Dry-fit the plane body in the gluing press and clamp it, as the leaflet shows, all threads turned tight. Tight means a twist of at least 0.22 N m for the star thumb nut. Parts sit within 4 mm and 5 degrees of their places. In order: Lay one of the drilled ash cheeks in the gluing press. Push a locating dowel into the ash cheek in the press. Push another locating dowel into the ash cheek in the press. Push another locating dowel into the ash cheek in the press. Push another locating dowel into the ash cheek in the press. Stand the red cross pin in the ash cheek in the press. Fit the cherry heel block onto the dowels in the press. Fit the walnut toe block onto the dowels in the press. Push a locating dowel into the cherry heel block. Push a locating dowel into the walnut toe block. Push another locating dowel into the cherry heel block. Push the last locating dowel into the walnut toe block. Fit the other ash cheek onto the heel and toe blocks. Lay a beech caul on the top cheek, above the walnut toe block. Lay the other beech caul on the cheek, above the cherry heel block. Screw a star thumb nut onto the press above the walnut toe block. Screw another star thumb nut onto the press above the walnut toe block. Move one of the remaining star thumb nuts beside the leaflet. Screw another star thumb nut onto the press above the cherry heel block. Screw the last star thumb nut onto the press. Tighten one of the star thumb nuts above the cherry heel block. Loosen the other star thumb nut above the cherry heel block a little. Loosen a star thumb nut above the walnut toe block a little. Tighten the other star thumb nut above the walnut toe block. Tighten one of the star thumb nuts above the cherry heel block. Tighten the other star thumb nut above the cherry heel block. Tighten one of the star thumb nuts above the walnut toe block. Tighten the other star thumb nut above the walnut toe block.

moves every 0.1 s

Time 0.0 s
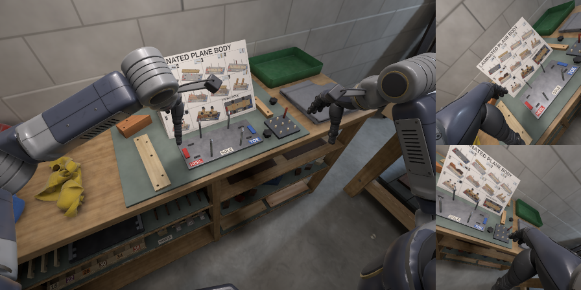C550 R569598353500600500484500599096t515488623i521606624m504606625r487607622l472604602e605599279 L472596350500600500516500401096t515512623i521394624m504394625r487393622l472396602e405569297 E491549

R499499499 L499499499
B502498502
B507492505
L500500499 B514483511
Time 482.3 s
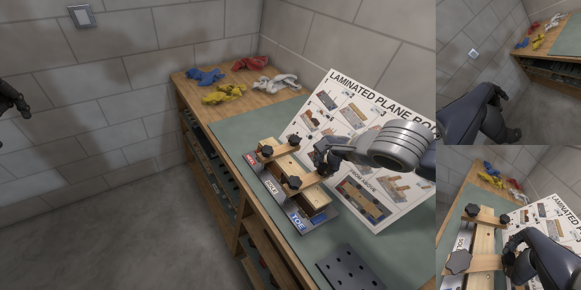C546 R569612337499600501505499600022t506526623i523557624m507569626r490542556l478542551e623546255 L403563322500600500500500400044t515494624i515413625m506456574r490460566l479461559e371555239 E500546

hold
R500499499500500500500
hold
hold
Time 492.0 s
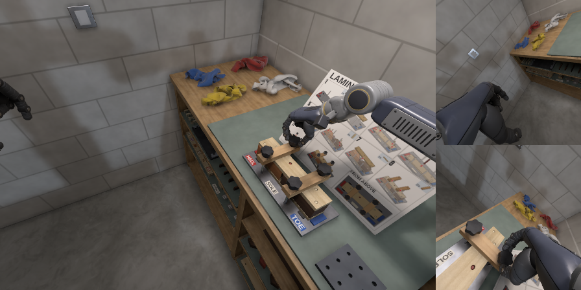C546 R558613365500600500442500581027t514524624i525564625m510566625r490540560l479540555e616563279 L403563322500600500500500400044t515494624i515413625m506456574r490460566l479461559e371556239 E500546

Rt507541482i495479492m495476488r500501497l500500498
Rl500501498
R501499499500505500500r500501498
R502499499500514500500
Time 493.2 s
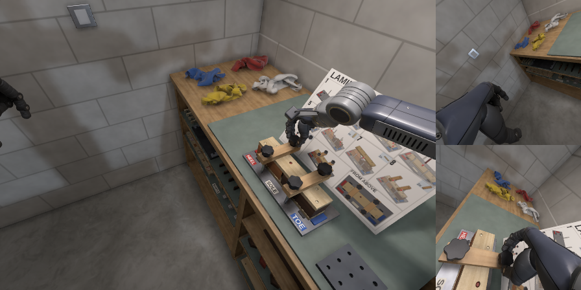C546 R558612365500600501490499599025t510524624i527562625m511566625r490543556l478542551e615552281 L403563322500600500500500400044t515494624i515413625m506456574r490460566l479461559e371555239 E500546

R503499499
Rt515541482m506477489
R502499499500505500500i494479491m507479490e497496504
R501499499499512500500e494493508
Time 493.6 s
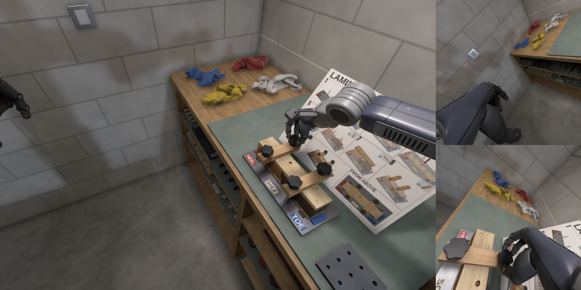C546 R558613365500600501492499600025t512525623i528564625m502566626r490543556l478542551e614552281 L403563322500600500500500400044t515494624i515413625m506456574r490460566l479461559e371555239 E500546

R500499499500517500500t513539482i493477490m503476488
R502499499500519500500m498473487
R502499499500515500500t518540482i493479491m495473486
hold
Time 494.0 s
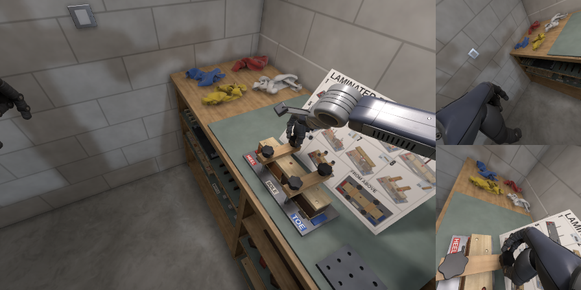C546 R558613365500600501513499599024t506525623i526560624m505568626r490543556l478542551e612551284 L403563322500600500500500400044t515494624i515413625m506456574r490460566l479461559e371555239 E500546

Rt522541482i494483493
hold
Rt523541481i494481492
R502500499500500500500
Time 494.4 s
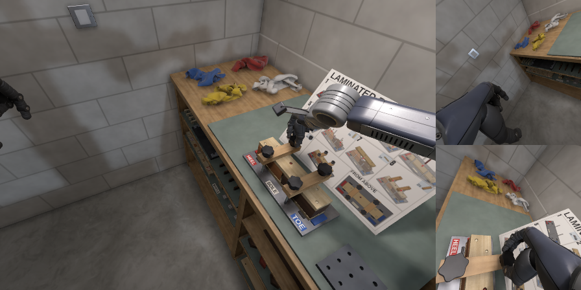C546 R557613365500600501514499599025t507525623i525561625m507568626r490543556l478542551e612550284 L403563322500600500500500400044t515494624i515413625m506456574r490460566l479461559e371555239 E500546

hold
hold
hold
R505499498499499500500t515527492i498488496m498482493
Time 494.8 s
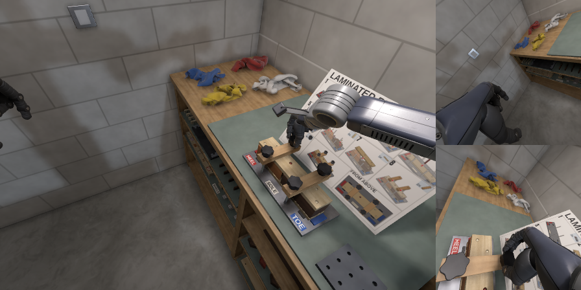C546 R557613366500600501512499599025t508525623i524561625m507568626r490543556l478542551e612551285 L403563322500600500500500400044t515494624i515413625m506456574r490460566l479461559e371555239 E500546

R507499498499494499500t503505499i500498499m500497499
R507499498500490499500t499499500i500501500m501501500
R506499498500489500500t498498500i499502500m501502500
R506499499500496500500t498497500i499503500m500503500
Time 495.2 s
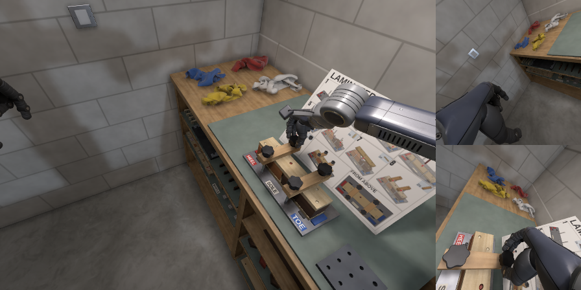C546 R558613365500600501499499600029t509523623i525564625m507570627r490543556l478542551e614552282 L403563322500600500500500400044t515494624i515413625m506456574r490460566l479461559e371555239 E500546

R505498500500504500500t500495500i499506500m500505500r500499501l500499501e498495502
R504492499500512500500t504491500i499513499m500509499r500499502
R499485498500516500500t506494501i498513499m500507499r500500505l501498505
R496484497500507500500i499507500m499503499r500499504l501499504
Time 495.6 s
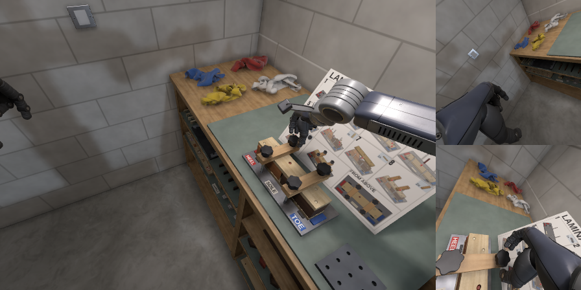C546 R558609365500600501512499599048t511515624i524578625m507578626r490542558l478540553e612549283 L403563322500600500500500400044t515494624i515413625m506456574r490460566l479461559e371555239 E500546

R493488496500495500500t503500500r500499507
R490493494500486500500t502501500l500499504
R487495493500480500500i500499500r500499504l500499504e503502496
R484495491499475500500e504504495
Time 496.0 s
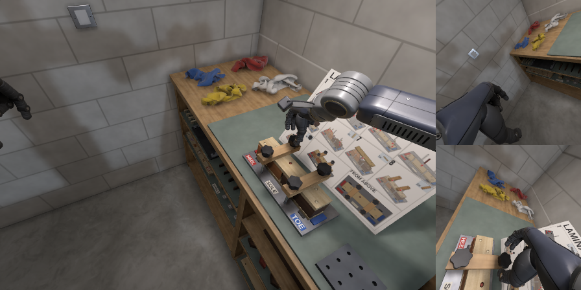C546 R555606364500600501499499600049t514515624i523579625m506579625r490541565l478539557e613548282 L403563322500600500500500400044t515494624i515413625m506456574r490460566l479461559e371555239 E500546

R481494490500471500500e504509496
R480495489500469500500e503512498
R481496490500469500500e501515502
R484498491500469500500e500520504
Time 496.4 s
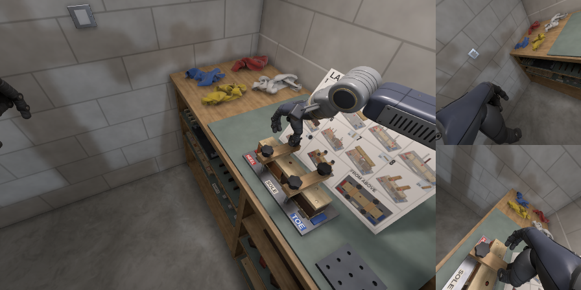C546 R547604360501600500457500590049t515515624i523579625m506579625r490540566l478539559e614552281 L403563322500600500500500400044t515494624i515413625m506456574r490460566l479461559e371555239 E500546

R486500492500468500500e496521509
R489502493500468500500e495522511
R490502494500468500500e492520512
R491504494500468500500e489518515
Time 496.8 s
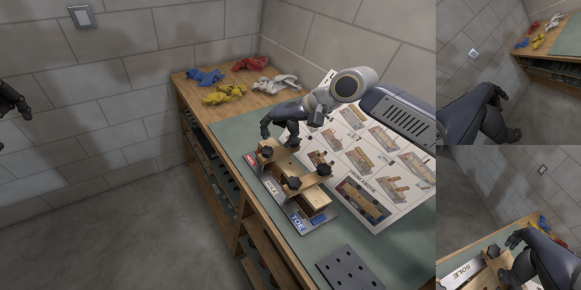C546 R540605357500600500417500556049t515515624i523579625m506579625r490540566l478539559e612562285 L403564322500600500500500400044t515494624i515413625m506456574r490460566l479461559e371556239 E500546

R492504495500468500500e487514516
R493504495500469500500
R493503495500471499500
R494503496500475499500
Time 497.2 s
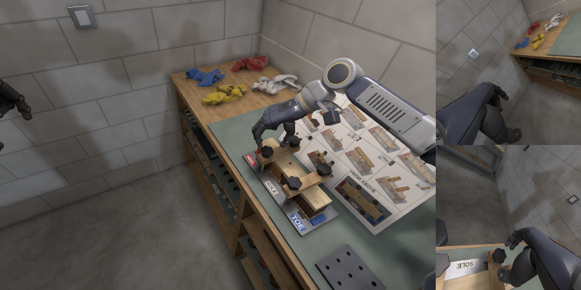C546 R537607355500600500401500512049t515515624i523579625m506579625r490540566l478539559e606567292 L403563322500600500500500400044t515494624i515413625m506456574r490460566l479461559e371556239 E500546

R496503497501480500500
R498504497501487500500
R499505497500493500500
R500504498
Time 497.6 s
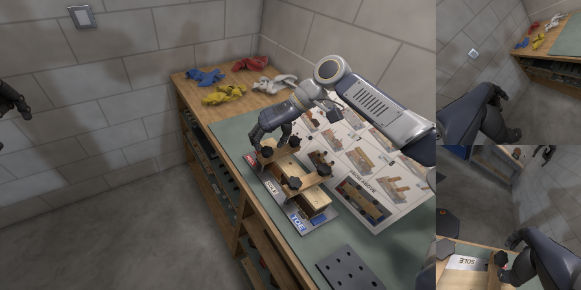C546 R535608354500600501400500492049t515515624i523579625m506579625r490540566l478539559e602569296 L403563322500600500500500400044t515494624i515413625m506456574r490460566l479461559e371556239 E500546

Re499497502
R501500499500500500500
hold
Rt500504500i500496500m500496500
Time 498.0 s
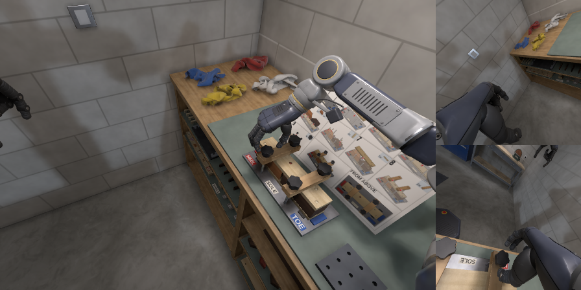C546 R535609354500600500401500490049t515515624i523579625m506579625r490540566l478539559e602568296 L403563322500600500500500400044t515494624i515413625m506456574r490460566l479461559e371555239 E500546

R500503499t500505500i500495500m500495500
R500507500m500495500
R500509500500501500500t500504500i500496500m500495500
R500509499t500504500i500496500m500495500
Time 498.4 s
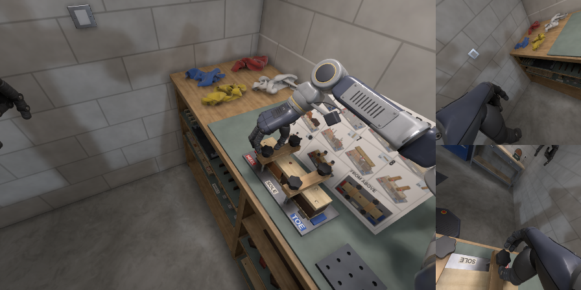C546 R535611354500600500400500491038t515520624i523573625m506572625r490540566l478539559e602570296 L403563322500600500500500400044t515494624i515413625m506456574r490460566l479461559e371555239 E500546

Ri500496500m500495500
R501501499t500504500i500496500m500495500
Rt500499500i500496500m500499500
R501500499500502500500i500496500m500500499
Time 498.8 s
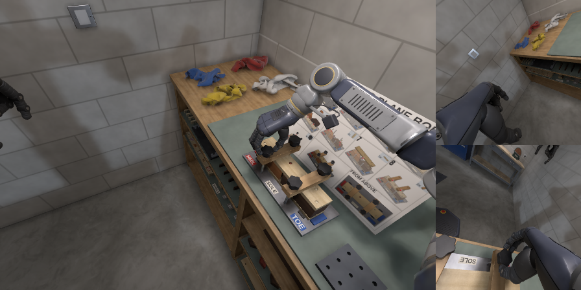C546 R535612354500600500400500491032t515522624i523569625m506569626r490540566l478539559e602570296 L403563322500600500500500400044t515494624i515413625m506456574r490460566l479461559e371555239 E500546

R501500499500510500500t501509498i500497499m500494498
R501500499500519500500t503527493i499489497m500486495r500501498l501501498e512499488
R502500499500525500500t505540484i498482494m499479492r500500497
R501499498500529500500t506542481i497480493m499478490r500500497l501501497
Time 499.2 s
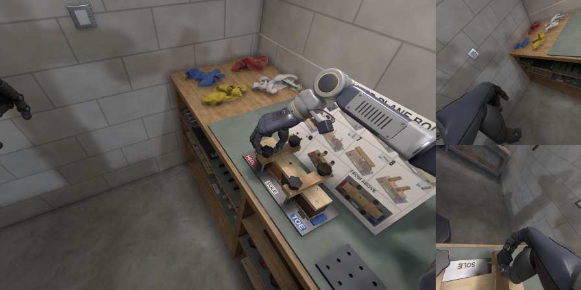C546 R535613354501600500401501516027t514525624i524567625m506567625r490540564l479540558e606570292 L403563322500600500500500400044t515494624i515413625m506456574r490460566l479461559e371555239 E500546

R500499498500530501500t506542481i497479492m499477490r500500497e515491484
R500499498500530501500r500500497l500500498
R500499499500530500500r500500497l500500498
R499499499500530500500t508541481i496478492m501479490r500500497l500500498
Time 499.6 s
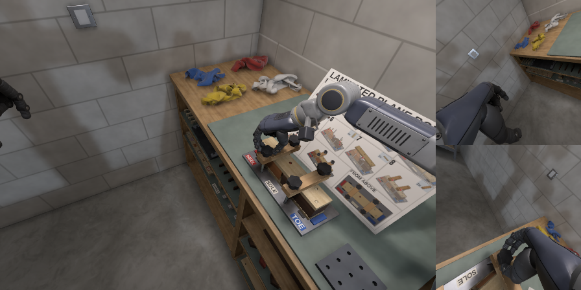C546 R535612354500600500418500558025t512526624i526567625m504565625r490540560l479540555e612565286 L403563322500600500500500400044t515494624i515413625m506456574r490460566l479461559e371555239 E500546

R499499499500530500500t509538484i495480493m501481492l500501498e503477497
R499499498500530500500t508531488i496484494m501485493r500501497l500501498
R499499498500530500500t509536485i496482493m501483492l500501498
R499499499500530500500t509539482i496479492m501481491l500501498
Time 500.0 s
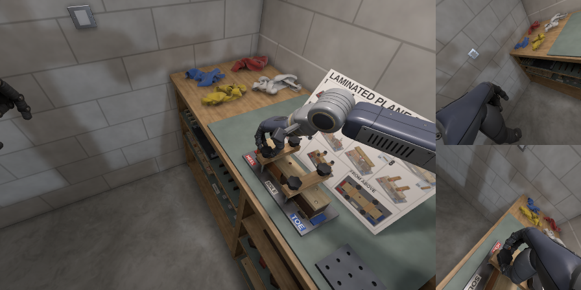C546 R535613354500600500451500587025t512526624i525567625m505565625r490541557l478541552e612556285 L403563322500600500500500400044t515494624i515413625m506456574r490460566l479461559e371556239 E500546

R498499499500530500500t509541481i495478492m500480490r499501499e489487513
R498499498500531500500
R498499499500531500500t510541481r500502499
R498499500500530500500e480494521
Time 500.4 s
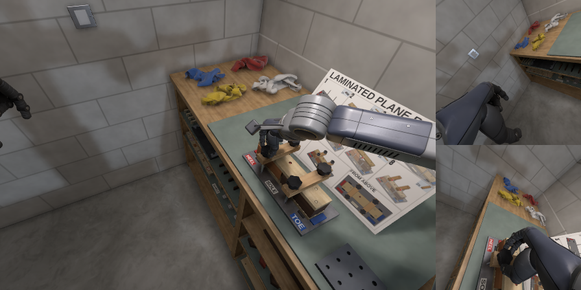C546 R535613354500600500495500600025t513526624i524567625m504565625r490542556l478542551e607552291 L403563322500600500500500400044t515494624i515413625m506456574r490460566l479461559e371555239 E500546

R498499500500530500500
R498499500500531500500
R499499500500531500500e474498522
R499499500500530500500
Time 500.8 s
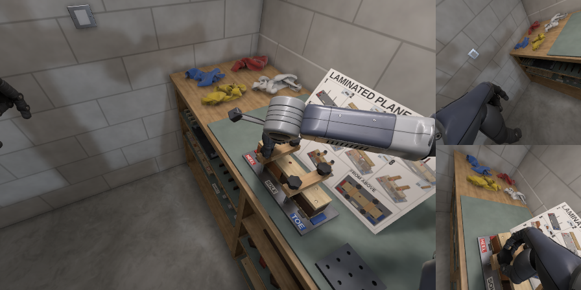C546 R535613354500600500539500592025t513526624i524567625m504565625r490543556l478542551e597550300 L403563322500600500500500400044t515494624i515413625m506456574r490460566l479461559e371555239 E500546

R499499500500531500500
R499499500500531500500e472505519
R499499501499531500500
R499499500499531500500e474498514
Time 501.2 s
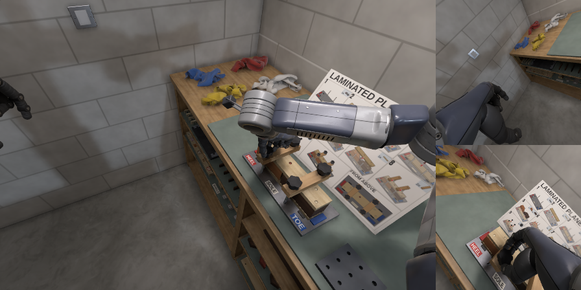C546 R535613354500600501571499570025t511526624i524567625m504565625r490543556l478542551e587552307 L403563322500600500500500400044t515494624i515413625m506456574r490460566l479461559e371555239 E500546

R499499500500531500500e472484511
R500499500500529500500e473478508
R500499500500518500500t514541481m501479490
R500499499500507500500
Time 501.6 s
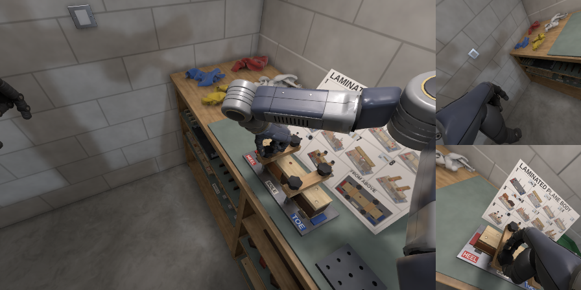C546 R535613354501600501594499534024t509527623i524566625m504566625r490543556l478542551e578546311 L403563322500600500500500400044t515494624i515413625m506456574r490460566l479461559e371555239 E500546

hold
Rt516541480
R500499500499503501500e495496501
R500499500499510501500e489491502
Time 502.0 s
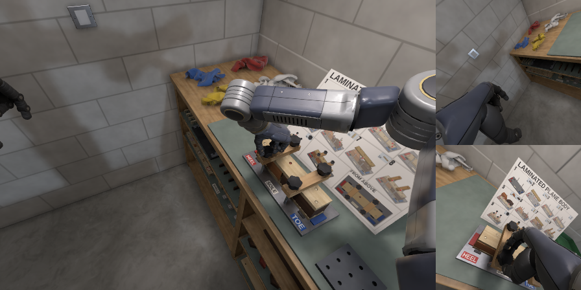C546 R535613354500600500595500532025t509527623i524566625m505566625r490543556l478542551e577545311 L403563322500600500500500400044t515494624i515413625m506456574r490460566l479461559e371555239 E500546

R500499500500517500500t517541480i497478491e482487503
R500499500500522500500e479490504
R500499500500524501500e480494504
R500499500500523501500e482497504
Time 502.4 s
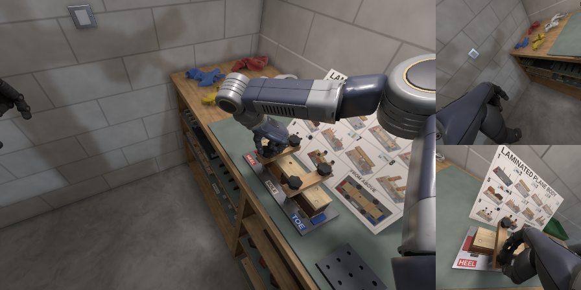C546 R535613354501600501600499505024t509527623i526566625m506566625r490543556l478542551e570541312 L403563322500600500500500400044t515494624i515413625m506456574r490460566l479461559e371555239 E500546

R500499500499520501500t519541480i495477491
R500498500499512501500
R500498500500505500500
Rt520542479
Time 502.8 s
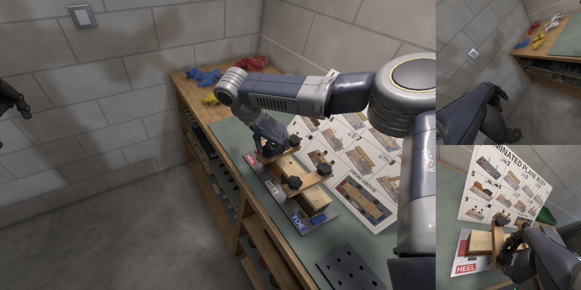C546 R535613354501600500599499487024t509527623i526565625m506566625r490543556l478542551e567541313 L403563322500600500500500400044t515494624i515413625m506456574r490460566l479461559e371555239 E500546

hold
R500499500500503501500e495498501
R500499500500512501500e490496501
R500499501500522501500t521542479i494476490m499478489e486500503
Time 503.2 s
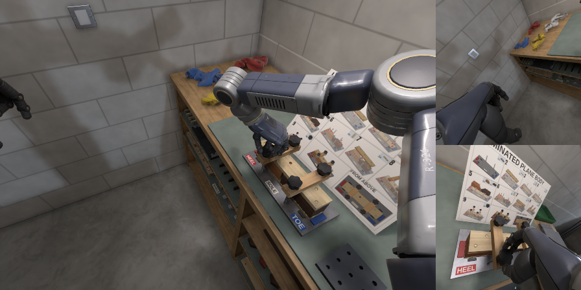C546 R535613354501600501599500485024t509527623i526566625m506566625r490543556l478542551e565540313 L403563322500600500500500400044t515494624i515413625m506456574r490460566l479461559e371555239 E500546

R500499501499526501500e486503503
R500499500499524501500e486501502
R500498500500515500500m503480490
R500498499500507501500
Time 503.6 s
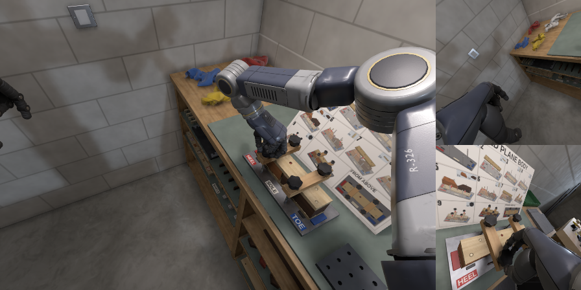C546 R535613354501600500589499454023t505528623i524566625m503565625r490543556l478542551e560540313 L403563322500600500500500400044t515494624i515413625m506456574r490460566l479461559e371555239 E500546

R500498500500504501500
R500498501
R501500499500500500500
hold
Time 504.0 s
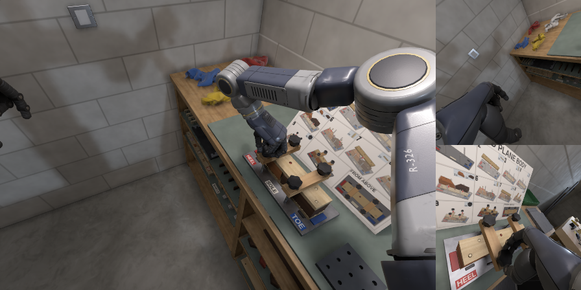C546 R535613354501600501589499454023t506527623i524566625m506565624r490543556l478542551e561540313 L403563322500600500500500400044t515494624i515413625m506456574r490460566l479461559e371555239 E500546

hold
hold
R501500499500500500500
hold
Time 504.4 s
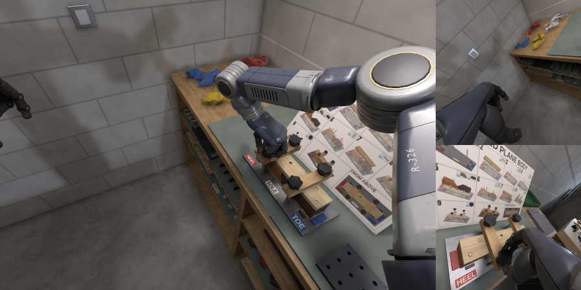C546 R535613354501600501590499456023t507527623i524566625m507564624r490543556l478542551e561539313 L403563322500600500500500400044t515494624i515413625m506456574r490460566l479461559e371555239 E500546

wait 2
Rt521541481i496477491m499481491
R501499501499501501500t512521494i497489496m499491496
R500498502499496502500t500499500i499500500m499500500
R500498502500491501500t500498500i500501500m500501500
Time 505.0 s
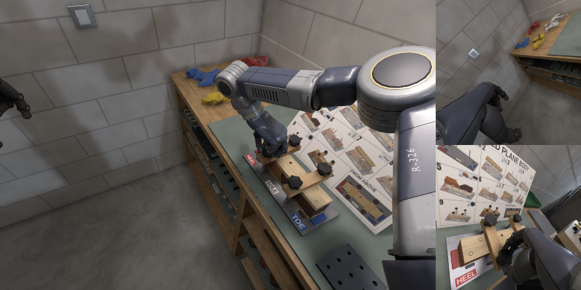C546 R535613354501600500591499458024t507527623i524567625m506565625r490543556l478542551e561539313 L403563322500600500500500400044t515494624i515413625m506456574r490460566l479461559e371555239 E500546

R500499501500488500500t501497500i500502500m501502500
R500499500499487500500t501497500i500503500m501503500
R500499500499486501500t504491500i500508500m501508500r500498502l500499502
R500498499500481501500t506490501i500510501m500512500r500499504l500499503e504490496
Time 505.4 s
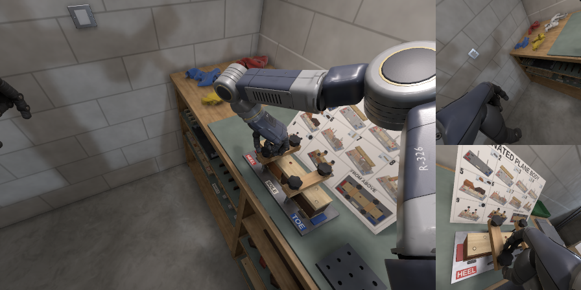C546 R535613354500600500597500475033t507523623i524570625m506570625r490543556l478542551e563537312 L403563322500600500500500400044t515494624i515413625m506456574r490460566l479461559e371555239 E500546

R500497499500476500500t506493501i500506500m500512499r500497505l501498506
R501492498500469500500t504498501m500504500r500499506l500499504
R501489497500461500500m500499500l500500503
R503488496500456500500t501501500i499500500r500501503l500500502e537497488
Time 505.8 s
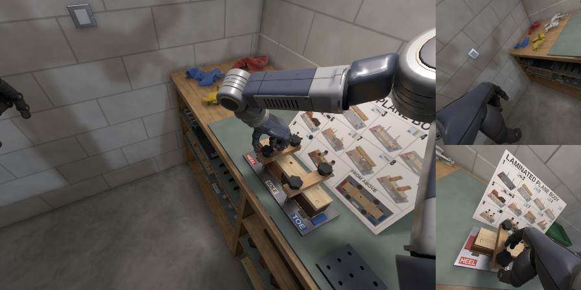C546 R535610354500600500597500524050t514515624i524578625m507580625r490540563l478540557e569530308 L403563322500600500500500400044t515494624i515413625m506456574r490460566l479461559e371555239 E500546

R504489493499453500500t501501500m500498500r500500502e551513487
R507492488500452500500r500500502e560526482
R509495481500452501500l500500501e563532474
R512497476500453501500e562534464
